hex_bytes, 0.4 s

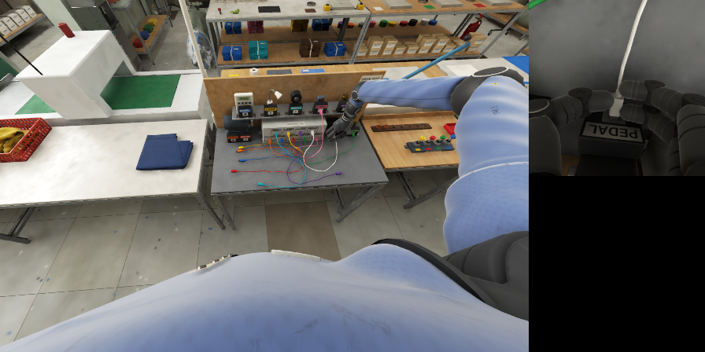R 452 854 806, -2 99 11, -98 0 -17, 5, tips 0 -15 159, 15 11 159, -15 14 160. Base. Camera 879, 0 85 52, 100 0 0

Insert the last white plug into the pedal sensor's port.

7D97F77FB800800800FFF8008457CF8007B37DE8007C37D4800800800
